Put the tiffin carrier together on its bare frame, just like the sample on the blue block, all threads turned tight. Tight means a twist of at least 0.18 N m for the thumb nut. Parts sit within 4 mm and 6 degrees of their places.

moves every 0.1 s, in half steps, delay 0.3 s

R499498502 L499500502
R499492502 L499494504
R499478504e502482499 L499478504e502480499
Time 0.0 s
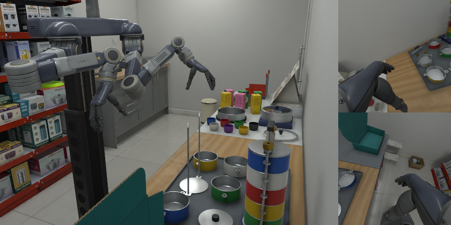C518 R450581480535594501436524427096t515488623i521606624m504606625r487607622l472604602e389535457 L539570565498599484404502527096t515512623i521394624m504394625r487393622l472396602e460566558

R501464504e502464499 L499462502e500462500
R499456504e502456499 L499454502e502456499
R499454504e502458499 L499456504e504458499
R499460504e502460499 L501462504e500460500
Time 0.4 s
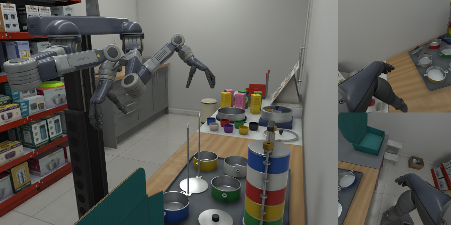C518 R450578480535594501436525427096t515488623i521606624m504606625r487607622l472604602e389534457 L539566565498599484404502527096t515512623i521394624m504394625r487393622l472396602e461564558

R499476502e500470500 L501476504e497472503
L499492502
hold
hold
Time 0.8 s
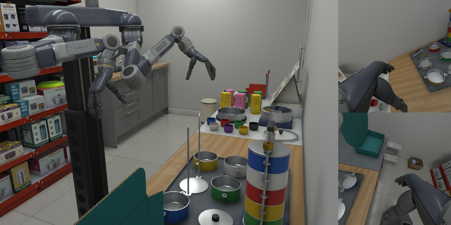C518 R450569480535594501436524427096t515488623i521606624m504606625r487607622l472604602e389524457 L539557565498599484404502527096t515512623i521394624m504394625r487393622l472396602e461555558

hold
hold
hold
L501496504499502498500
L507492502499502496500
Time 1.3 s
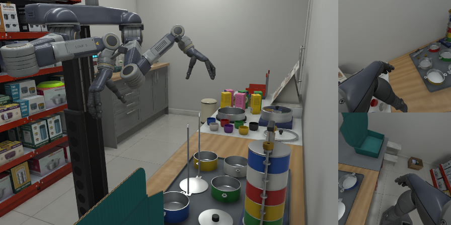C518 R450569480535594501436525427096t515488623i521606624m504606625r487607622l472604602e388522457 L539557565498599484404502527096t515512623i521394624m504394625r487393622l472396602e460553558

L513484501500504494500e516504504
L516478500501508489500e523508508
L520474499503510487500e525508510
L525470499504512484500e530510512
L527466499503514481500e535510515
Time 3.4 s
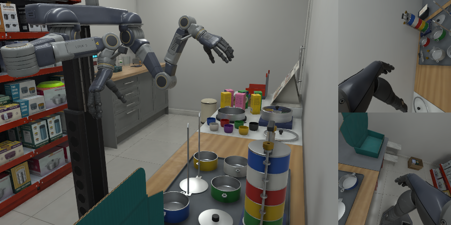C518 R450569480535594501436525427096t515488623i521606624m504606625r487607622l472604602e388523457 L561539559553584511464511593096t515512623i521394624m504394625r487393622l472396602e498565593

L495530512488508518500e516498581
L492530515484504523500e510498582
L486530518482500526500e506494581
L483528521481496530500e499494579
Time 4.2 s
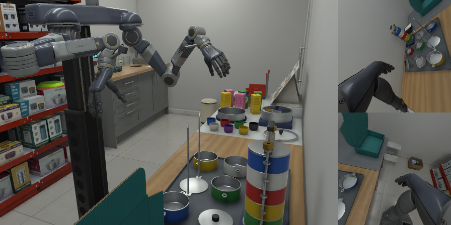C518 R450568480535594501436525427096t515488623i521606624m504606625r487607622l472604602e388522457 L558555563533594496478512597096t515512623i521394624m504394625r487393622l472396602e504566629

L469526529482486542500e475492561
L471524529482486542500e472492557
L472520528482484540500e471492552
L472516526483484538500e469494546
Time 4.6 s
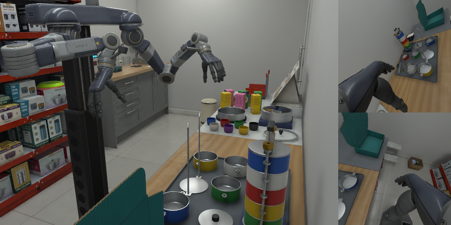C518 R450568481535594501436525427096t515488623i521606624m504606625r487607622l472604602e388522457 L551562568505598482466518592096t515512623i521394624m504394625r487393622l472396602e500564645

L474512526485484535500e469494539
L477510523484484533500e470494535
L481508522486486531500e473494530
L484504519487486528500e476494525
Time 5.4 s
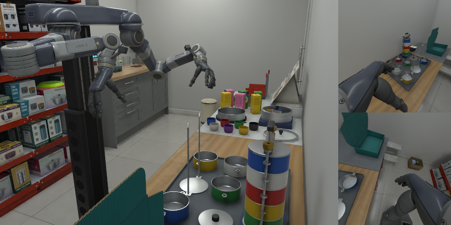C518 R450568481535594501436524427096t515488623i521606624m504606625r487607622l472604602e388522457 L539568577461580454436513576096t515512623i521394624m504394625r487393622l472396602e485562664

L495500505496496507500e493498506
L497500503
hold
hold
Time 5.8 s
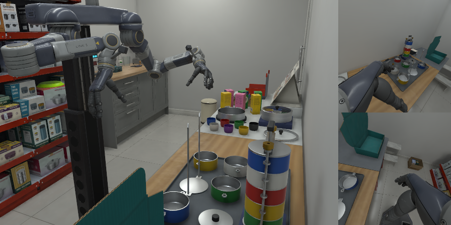C518 R450568481535594501436524427096t515488623i521606624m504606625r487607622l472604602e388522457 L537569579455571446430509571096t515512623i521394624m504394625r487393622l472396602e482562667

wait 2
L497496503
hold
L496498501
hold
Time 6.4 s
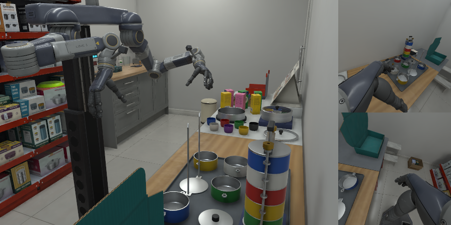C518 R450568481535594501436524427096t515488623i521606624m504606625r487607622l472604602e388522457 L536569580455571446429509570096t515512623i521394624m504394625r487393622l472396602e481561667

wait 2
B504496502
B512490505
B522482508
B530475510
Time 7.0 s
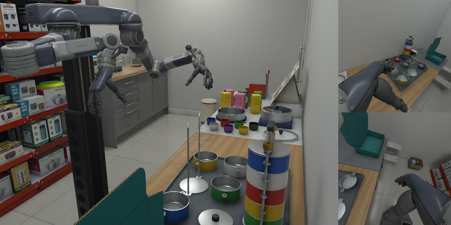C518 R450568481535594501436524427096t515488623i521606624m504606625r487607622l472604602e388522457 L536569580455571446429509570096t515512623i521394624m504394625r487393622l472396602e481561668

B536470513
B541466516
B546462517
B548460518
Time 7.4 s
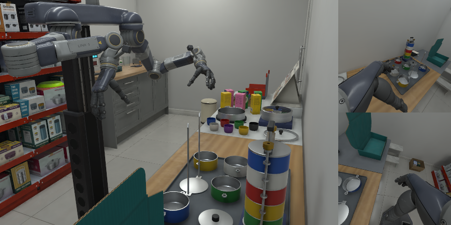C518 R455568472535594501438524426096t515488623i521606624m504606625r487607622l472604602e394522446 L539568573456570444428509569096t515512623i521394624m504394625r487393622l472396602e483561658

B549460518
B548460518
B546462517
B543465516
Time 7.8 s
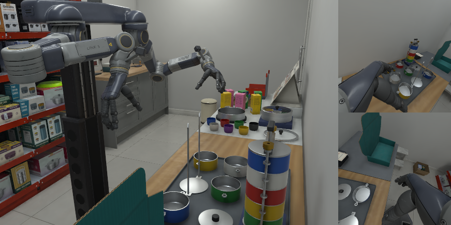C518 R470568448535594503441524423096t515488623i521606624m504606625r487607622l472604602e410522421 L548569554459571442424509565096t515512623i521394624m504394625r487393622l472396602e487561637

B538469514
B531474512
B523480509
B515487506
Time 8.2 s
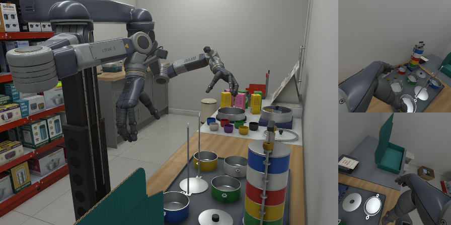C518 R486569426534594505446525420096t515488623i521606624m504606625r487607622l472604602e428522396 L558569535462571440421508561096t515512623i521394624m504394625r487393622l472396602e492561616

B506495503
hold
R498496509
hold
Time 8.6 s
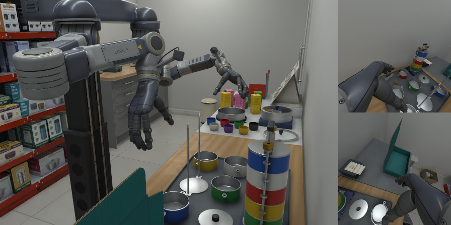C518 R495569414534594507448525418096t515488623i521606624m504606625r487607622l472604602e437522382 L564569526464571439419508558096t515512623i521394624m504394625r487393622l472396602e495561605

hold
hold
hold
hold
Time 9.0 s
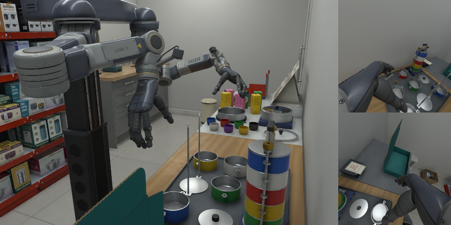C518 R494568416534594506448524418096t515488623i521606624m504606625r487607622l472604602e438522382 L563568527464570439419509558096t515512623i521394624m504394625r487393622l472396602e495561605

hold
hold
hold
Rt500498499i500503498m500501499
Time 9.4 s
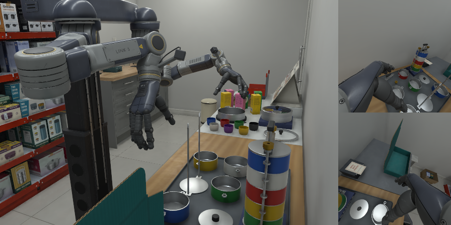C518 R495569415534594506448525418096t515488623i521606624m504606625r487607622l472604602e438522382 L564569526464571439419509558096t515512623i521394624m504394625r487393622l472396602e496561604

Rt500491496i500511495m500507497r500504498l500501499
Rt500483490i500518489m500513492r500508495l499507495
Rt500481488i500520487m500520486r500517489l499511492
Rt502484488i500516487m500514489r500517488l498519484
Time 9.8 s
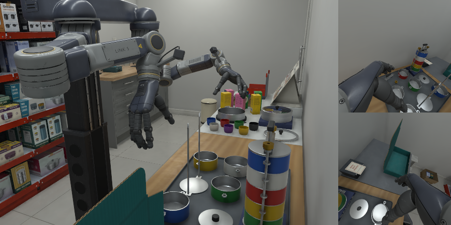C518 R495568415534594506448524418096t515487623i521606624m504606625r487607622l472604602e438522382 L564569527464571439419509558096t515512623i521394624m504394625r487393622l472396602e496561604

Rt501491492i500510491m500509493
Rt502495495i500504495m500506495r500507494
Rt499498498i500501498r500505495l499504495
R500500500t499502501i500495503m500497502r500497502l501497503 L498500501
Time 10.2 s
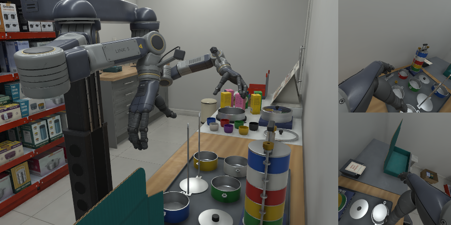C518 R495568415534594506448524418096t515468611i521625612m504625613r487622612l471614595e438522382 L564569526464571439419509558096t515512623i521394624m504394625r487393622l472396602e496561604

R512508505496488501500t498509508i500488510m500488510r500488509l502489510e516482498 L499512498
R528516511492474502500t499512509r500489509l501489510e532462495 L499530496
R545526515489460505500t500511509i500489509m500488509r500489508l500494505e550466501 L501534496
R558534515485450506500t500509505i500494504m500494504r500496503l499499501e557478505 L503530497
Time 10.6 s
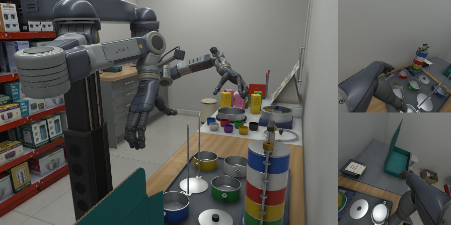C518 R495568415534594506448524418096t516464607i521629608m504629609r487629606l471621588e438522382 L564569527464571439419509558096t515512623i521394624m504394625r487393622l472396602e496561604

R563536518483444507500i500494504m500495503r500496503e558486507 L501518498
R565536518483442507500t500504502i500496502r500498502e557486511 L498506499
R563538520485442506500t500500501m500498501l500501499e549500514
R560538523485444504500t500504500i500494502m500496501
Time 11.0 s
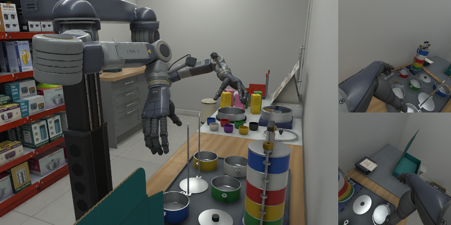C518 R505574418529595507473516405096t515477618i521616619m504615621r487615616l472608599e448516383 L565575526464571439419509558096t515512623i521394624m504394625r487393622l472396602e494564602

R557538526486444504500t500498499i501500500m500499500r500499500
R556538530487442506500t500501500i500501500
R553538535489442507500m500502500e540494516
R550538540489442507500m500501500e540492516
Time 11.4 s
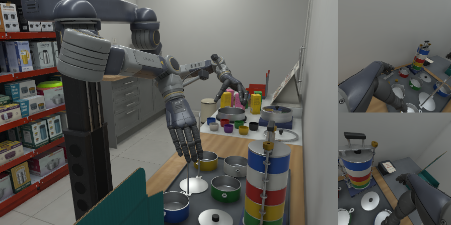C518 R519583423521598506517503401096t515480619i521611621m504612622r487613618l472608600e459515385 L565576525464571439419509558096t515512623i521394624m504394625r487393622l472396602e494564602

R547538543491442505500e535494515
R542538549493442504500e533496516
R537536552493440506500
R536538555494440508500
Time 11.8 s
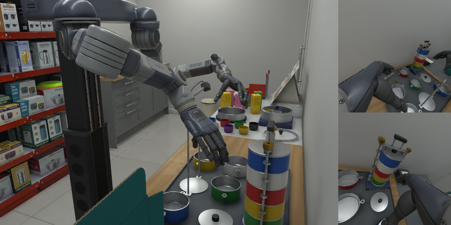C518 R531592430512599505558497419096t515481619i521612621m504612622r487613618l472608600e469514389 L565576525464571439419509558096t515512623i521394624m504394625r487393622l472396602e494564602

R535538559496442507500e540498526
R533538561496442507500e543496530
R531538560496442507500e544494534
R530540558496442507500
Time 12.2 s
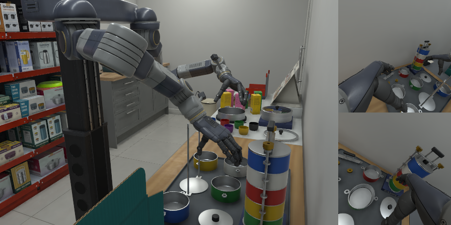C518 R540601442505600503589497454096t515481619i521612621m504612622r487613618l472608600e476514394 L565576525464571439419509558096t515512623i521394624m504394625r487393622l472396602e494564602

R522544544498446509500e536508534
R511550526500450508500e520522521
R505546511501462504500e506528509
R499540502501478502500e499534502
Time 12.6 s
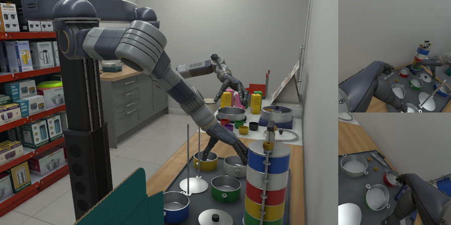C518 R548610455498600500600502498096t515481619i521612621m504612622r487613618l472608600e487513402 L565576525464571439419509558096t515512623i521394624m504394625r487393622l472396602e494564602

R498524499e499526502
R498508499502498499500e498512501
hold
hold
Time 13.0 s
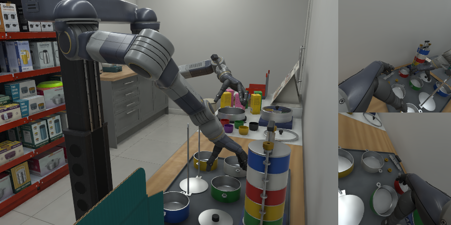C518 R549621459493600498596507527096t515481619i521612621m504612622r487613618l472608600e489518405 L565576525464571439419509558096t515512623i521394624m504394625r487393622l472396602e494564602

hold
hold
hold
R495498497
R493498498 L498498499
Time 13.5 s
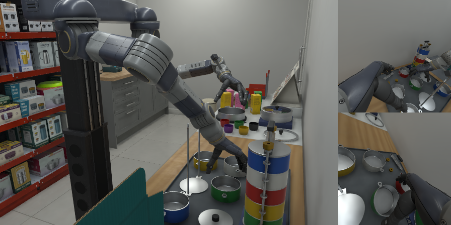C518 R550622459493600499596507528096t515481619i521612621m504612622r487613618l472608600e489520405 L565576525464571439419509558096t515512623i521394624m504394625r487393622l472396602e494564602

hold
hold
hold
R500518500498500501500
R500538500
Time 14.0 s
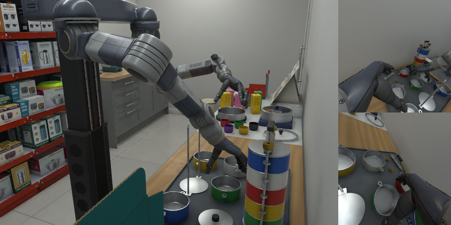C518 R549622459493600499596507528096t515481619i521612621m504612622r487613618l472608600e488520404 L565576525464571439419509558096t515512623i521394624m504394625r487393622l472396602e494564602

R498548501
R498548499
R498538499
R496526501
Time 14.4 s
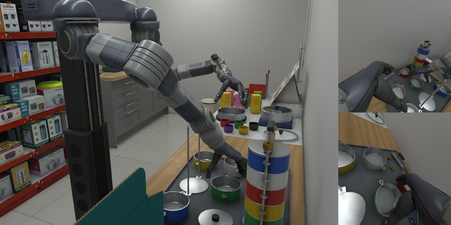C518 R549628459493600498596508528096t515481619i521612621m504612622r487613618l472608600e489523406 L565576525464571439419509558096t515512623i521394624m504394625r487393622l472396602e494564602

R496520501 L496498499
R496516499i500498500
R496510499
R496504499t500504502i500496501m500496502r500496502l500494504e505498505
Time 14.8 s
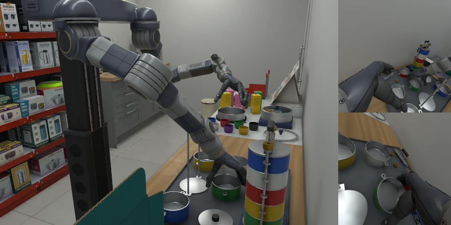C518 R550636459493600498596507528096t515481619i521613620m504612622r487613618l472608600e488531407 L565576525464571439419509558096t515512623i521394624m504394625r487393622l472396602e494564602

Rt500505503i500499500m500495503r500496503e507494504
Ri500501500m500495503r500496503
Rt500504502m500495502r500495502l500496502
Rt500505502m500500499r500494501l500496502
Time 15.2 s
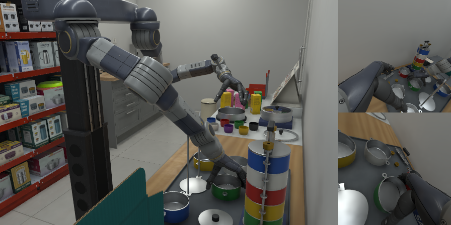C518 R550637459493600498596507528096t515483620i521613620m504611623r488611619l472605602e488533408 L565576525464571439419509558096t515512623i521394624m504394625r487393622l472396602e494564602

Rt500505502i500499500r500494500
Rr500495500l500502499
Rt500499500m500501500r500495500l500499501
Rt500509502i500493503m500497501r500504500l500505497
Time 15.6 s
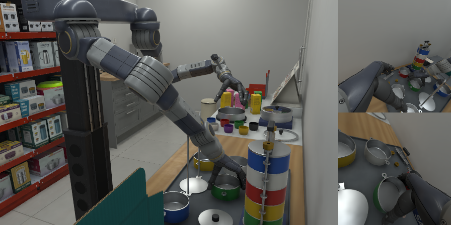C518 R549637459493600498596507528096t515488623i521615619m504608624r488604622l472599605e488532408 L565576525464571439419509558096t515512623i521394624m504394625r487393622l472396602e494564602

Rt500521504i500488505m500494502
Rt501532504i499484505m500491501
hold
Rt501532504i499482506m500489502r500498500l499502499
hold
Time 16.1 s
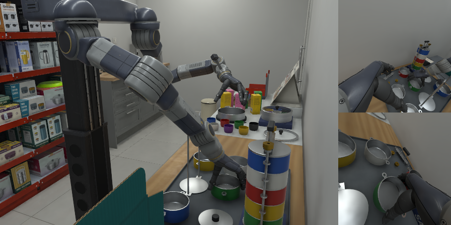C518 R549637459493600498596507528096t515490623i521612620m504608624r488604622l473600605e489532408 L565576525464571439419509558096t515512623i521394624m504394625r487393622l472396602e494564602

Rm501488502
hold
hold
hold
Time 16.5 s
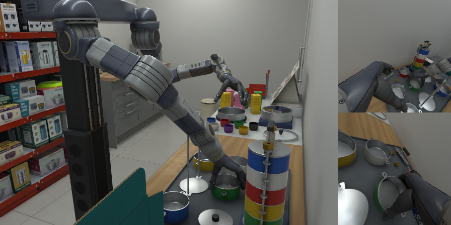C518 R549637459493600498596507528096t516494625i521613620m503607625r488604622l473600605e489532408 L565576525464571439419509558096t515512623i521394624m504394625r487393622l472396602e494564602

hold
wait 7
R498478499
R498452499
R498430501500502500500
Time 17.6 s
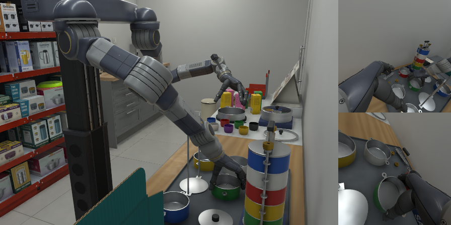C518 R550637459493600498596507528096t515494625i521612621m504607625r488603622l472601604e488532408 L565576525464571439419509558096t515512623i521394624m504394625r487393622l472396602e494564602

R496416501500504500500e505432486
R496402501500504500500e503418487
R498392501500504500500e501410489
R496390501500504500500e497406497
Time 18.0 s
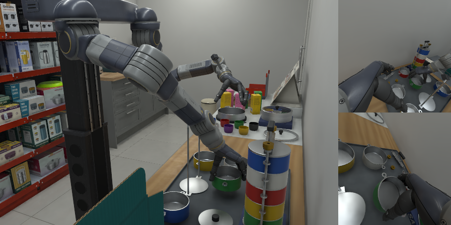C518 R550626459493600498596507527096t515494625i521612621m504607625r488603622l472601604e488526406 L565576525464571439419509558096t515512623i521394624m504394625r487393622l472396602e494564602

R490390503500504500500e489408497
R480392510500504500500e484412500
R471396516500504500500e480420503
R457404524501506502500e474426503
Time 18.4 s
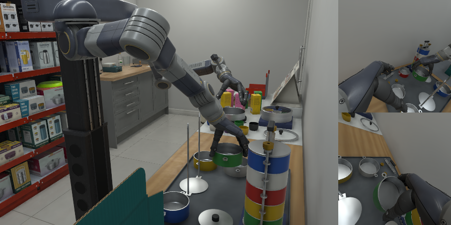C518 R549602459494600498597507523096t515494625i521612621m504607625r488603622l472601604e488506403 L565576525464571439419509558096t515512623i521394624m504394625r487393622l472396602e494565602

R446410531501506502500e470446496
R436418538500504500500e468482482
R431426542500504500500e473500478
R427440543500504500500e488510487
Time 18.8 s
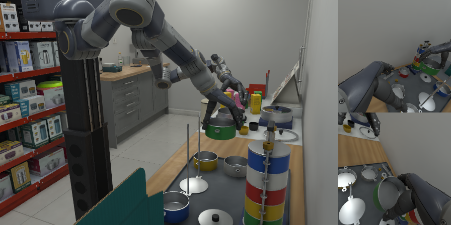C518 R542579463493600498598507519096t515494625i521612621m504607625r488603622l472601604e482488403 L565576525464570439419509558096t515512623i521394624m504394625r487393622l472396602e494564602

R431456542501504502500e502524493
R457498526501504502500e512540492
R484538511502504499500e518548497
R497548503
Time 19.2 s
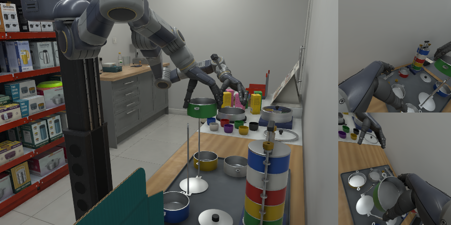C518 R527564472494600498598507516096t515494625i521612621m504607625r488603622l472601604e477485399 L565576525464571439419509558096t515512623i521394624m504394625r487393622l472396602e494564602

R498538501
R496522499
hold
hold
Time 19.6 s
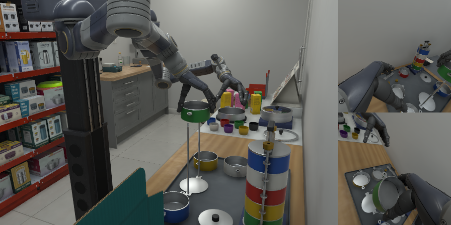C518 R523571475494600499599507514096t515494625i521613620m504606625r488603622l472601604e480494398 L565576525464571439419509558096t515512623i521394624m504394625r487393622l472396602e494564602

hold
hold
R499500496492498500500
R496500495483498498500
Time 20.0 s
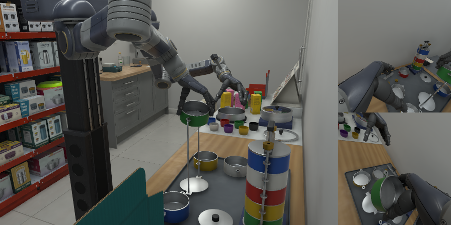C518 R523573475494600499599506514096t515495625i521613620m504605625r488603622l472601604e480496398 L565576525464571439419509558096t515512623i521394624m504394625r487393622l472396602e494564602

R495500495481498497500
R495500495481498497500i499480506m500492501
R494502493481498497500
R494502493480498495500
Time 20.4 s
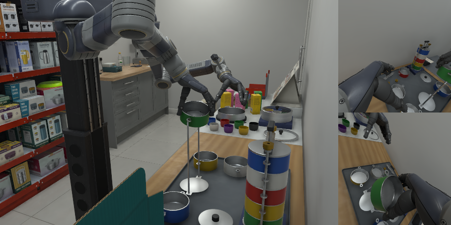C518 R523573474495600492599506515096t515495625i521613620m504605625r488603622l472601604e482495400 L565576525464571439419509558096t515512623i521394624m504394625r487393622l472396602e494564602

R494502493482498496500e522482529
R495500495485500498500e519484526
R497498497491500498500
hold
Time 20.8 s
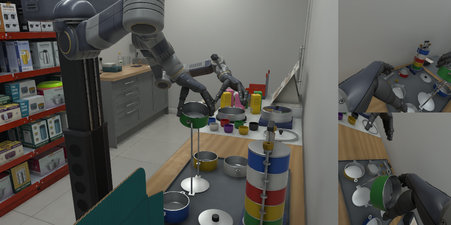C518 R522573472498597477599505515096t515496625i521611621m504605626r488603622l472601604e488493406 L565576525464571439419509558096t515512623i521394624m504394625r487393622l472396602e494564602

hold
hold
R496498499
hold
Rt499527502i500482505m501492501
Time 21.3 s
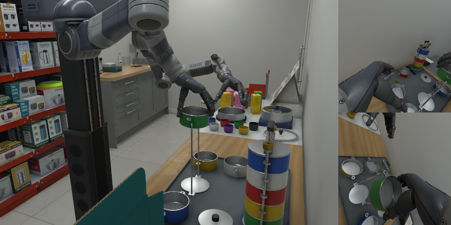C518 R522573471499596472599505515096t515496625i521611621m504605626r488603622l472601604e490491409 L565576525464571439419509558096t515512623i521394624m504394625r487393622l472396602e494564602

hold
R498498499499500498500
R498500501497498497500
R498500501494496493500t502526502m500491501
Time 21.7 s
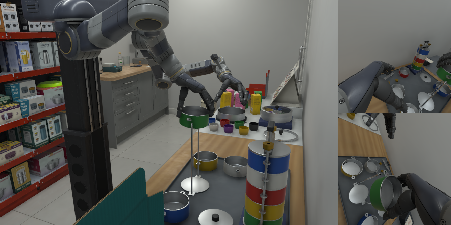C518 R522573471499596472599505515096t514496625i521611621m504605626r488603622l472601604e490490409 L565576525464571439419509558096t515512623i521394624m504394625r487393622l472396602e494564602

R498500501492496494500
R496500501492498494500
R496504501496498495500
R498510501
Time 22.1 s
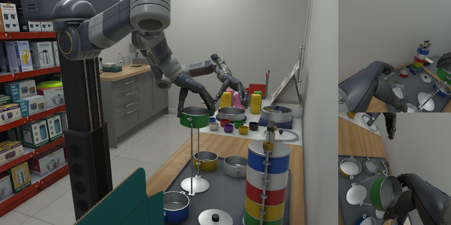C518 R523573471503595469599502517096t514496625i522611621m504605626r488603622l472601604e491491410 L565576525464571439419509558096t515512623i521394624m504394625r487393622l472396602e494564602

R498514499
R498514499
R496512499
R496512499
